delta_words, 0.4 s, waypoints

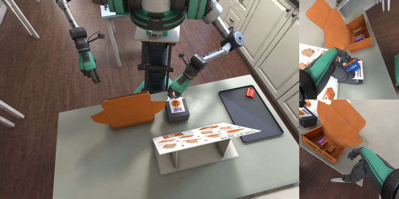R -311 703 579, 0 100 -2, 28 -2 -96, 62, tips 15 8 125, 23 85 126, 6 86 125, -10 40 66, -22 39 60. L 115 790 514, 1 100 0, 84 -1 54, 33, tips 15 -20 124, 24 -68 126, 7 -69 125, -10 -43 55, -22 -42 51. Base. Camera 927, -3 86 52, 100 4 0

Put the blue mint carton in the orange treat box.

R right 0 tipaway 0 close 1t500500500i500500500m500500500r500500500l500501499 L left 147 down 4 near 17 cw 13 close 14t501487497i499508498m500504499r500500500l501500500 B500500500
